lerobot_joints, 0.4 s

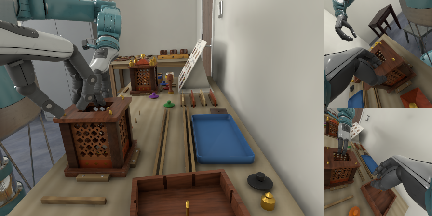R joints 52 76 -52 124 92 -39 2, 422 -207 1058, 3 36 -93, 74 62 26, 16, tips 15 31 125, 24 63 125, 6 63 126. L joints 90 43 -101 118 92 -42 -20, 371 60 984, 1 -3 -100, -1 100 -3, 35, tips 15 -22 124, 24 -71 126, 7 -72 125. Torso joints 361. Base. Camera 590 -494 1153, -9 94 -34, 100 8 -5
{"right_j1.pos": 51.6, "right_j2.pos": 76.3, "right_j3.pos": -52.4, "right_j4.pos": 124.5, "right_j5.pos": 92.1, "right_j6.pos": -38.6, "right_j7.pos": 2.2, "right_grip.pos": 17, "right_thumb_x.pos": 15.3, "right_thumb_y.pos": 31.3, "right_thumb_z.pos": 124.6, "right_index_x.pos": 24.4, "right_index_y.pos": 62.5, "right_index_z.pos": 125.4, "right_middle_x.pos": 6.4, "right_middle_y.pos": 62.5, "right_middle_z.pos": 125.8, "left_j1.pos": 90.1, "left_j2.pos": 43.3, "left_j3.pos": -101.2, "left_j4.pos": 117.8, "left_j5.pos": 92.0, "left_j6.pos": -41.7, "left_j7.pos": -19.9, "left_grip.pos": 36, "left_thumb_x.pos": 14.6, "left_thumb_y.pos": -21.9, "left_thumb_z.pos": 124.3, "left_index_x.pos": 23.9, "left_index_y.pos": -71.4, "left_index_z.pos": 125.5, "left_middle_x.pos": 6.6, "left_middle_y.pos": -71.8, "left_middle_z.pos": 125.1, "t1.pos": 360.8, "forward.pos": 0.0, "left.pos": 0.0, "turn_left.pos": 0.0}

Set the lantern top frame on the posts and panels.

{"right_j1.pos": 51.6, "right_j2.pos": 76.3, "right_j3.pos": -52.4, "right_j4.pos": 124.5, "right_j5.pos": 92.1, "right_j6.pos": -38.5, "right_j7.pos": 2.2, "right_grip.pos": 17, "right_thumb_x.pos": 15.3, "right_thumb_y.pos": 31.4, "right_thumb_z.pos": 124.6, "right_index_x.pos": 24.4, "right_index_y.pos": 62.6, "right_index_z.pos": 125.3, "right_middle_x.pos": 6.4, "right_middle_y.pos": 62.6, "right_middle_z.pos": 125.8, "left_j1.pos": 90.4, "left_j2.pos": 43.5, "left_j3.pos": -100.8, "left_j4.pos": 118.0, "left_j5.pos": 92.5, "left_j6.pos": -41.9, "left_j7.pos": -20.0, "left_grip.pos": 48, "left_thumb_x.pos": 14.5, "left_thumb_y.pos": -14.7, "left_thumb_z.pos": 124.4, "left_index_x.pos": 23.9, "left_index_y.pos": -78.2, "left_index_z.pos": 125.6, "left_middle_x.pos": 6.6, "left_middle_y.pos": -78.6, "left_middle_z.pos": 125.2, "t1.pos": 360.8, "forward.pos": -0.1, "left.pos": 0.2, "turn_left.pos": 0.0}
